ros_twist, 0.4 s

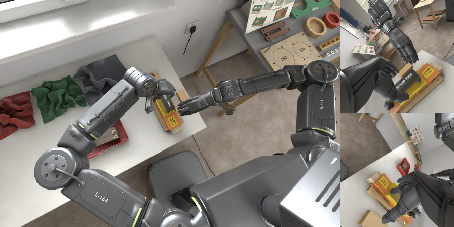R 388 -41 143, 26 3 -97, -13 99 0, 81, tips 12 -10 103, 18 88 105, 3 89 105, -11 90 102, -24 88 86. L 453 75 206, -1 3 -100, -3 100 3, 53, tips 13 -6 105, 17 -72 106, 3 -72 106, -11 -72 102, -23 -72 92. Base. Camera 244 231 866, 20 -23 -95, -36 -92 15

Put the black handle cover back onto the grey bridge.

right_twist: {linear: {x: 0.001, y: 0.000, z: 0.000}, angular: {x: 0.00, y: 0.00, z: 0.00}}
right_gripper: {position: 0.081}
right_thumb: {thumb_x: 0.000, thumb_y: 0.000, thumb_z: 0.000}
right_index: {index_x: 0.000, index_y: 0.000, index_z: 0.000}
right_middle: {middle_x: 0.000, middle_y: 0.000, middle_z: 0.000}
right_ring: {ring_x: 0.000, ring_y: 0.000, ring_z: 0.000}
right_little: {little_x: 0.000, little_y: 0.000, little_z: 0.000}
left_twist: {linear: {x: -0.008, y: 0.006, z: 0.008}, angular: {x: 0.00, y: 0.00, z: 0.00}}
left_gripper: {position: 0.052}
left_thumb: {thumb_x: -0.001, thumb_y: -0.002, thumb_z: 0.000}
left_index: {index_x: 0.000, index_y: 0.000, index_z: 0.000}
left_middle: {middle_x: 0.000, middle_y: 0.000, middle_z: 0.000}
left_ring: {ring_x: 0.000, ring_y: 0.000, ring_z: 0.000}
left_little: {little_x: 0.001, little_y: -0.004, little_z: 0.000}
cmd_vel: {linear: {x: 0.000, y: 0.000}, angular: {z: 0.000}}
